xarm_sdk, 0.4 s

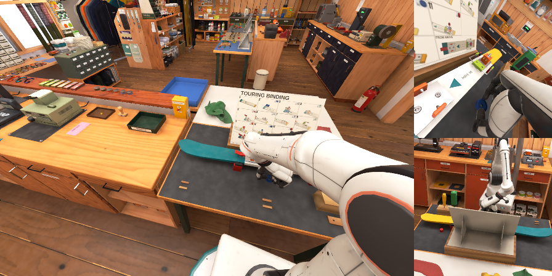R 471 38 54, 0 0 -100, 33 -94 -1, 16, tips 25 41 155, 25 91 157, 9 64 91, -14 59 82, -31 59 74. Base. Camera 17 186 700, 66 25 -70, 36 -93 0
arm.set_servo_cartesian([470.8, 38.3, 54.0, -179.7, 0.1, 19.1])
arm.set_gripper_position(97)
arm.move_thumb(24.7, 40.7, 154.8)
arm.move_index(24.7, 91.3, 156.5)
arm.move_middle(9.1, 63.7, 91.0)
arm.move_ring(-14.4, 59.4, 81.6)
arm.move_little(-30.5, 58.5, 74.1)
base.move(0.0, 0.0, 0.0)

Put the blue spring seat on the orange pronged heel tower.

arm.set_servo_cartesian([500.0, 3.6, 93.2, -179.9, -0.1, 36.0])
arm.set_gripper_position(2)
arm.move_thumb(24.6, 47.7, 152.8)
arm.move_index(25.7, 85.4, 154.2)
arm.move_middle(9.1, 64.1, 89.4)
arm.move_ring(-14.4, 61.5, 79.0)
arm.move_little(-30.7, 59.3, 72.2)
base.move(0.1, 0.0, 0.0)
